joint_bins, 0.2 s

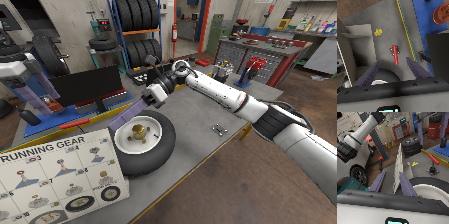R joints 74 11 -67 77 -50 72 -34, 381 158 1109, -51 77 -38, 82 30 -48, 50. L joints 124 57 -120 70 -74 96 122, 504 466 1087, 0 1 -100, 92 39 1, 99. Torso joints 391. Base. Head 0 43. Camera 153 0 1366, 73 0 -68, 0 -100 0

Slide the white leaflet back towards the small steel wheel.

128 133 129 138 128 125 134 180 128 128 128 128 128 128 128 198 128 128 128 128 128 128
